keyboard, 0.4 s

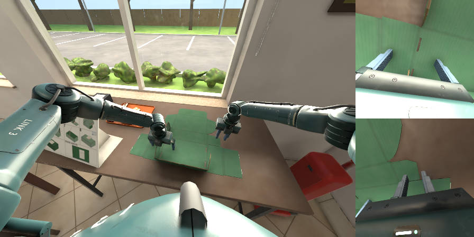R 243 522 427, -9 100 4, 97 10 -23, 35. L -81 553 392, 4 99 14, 97 0 -23, 110. Base. Head 5 42. Camera 569, 0 67 75, 100 0 0

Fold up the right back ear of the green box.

R> a2 f30
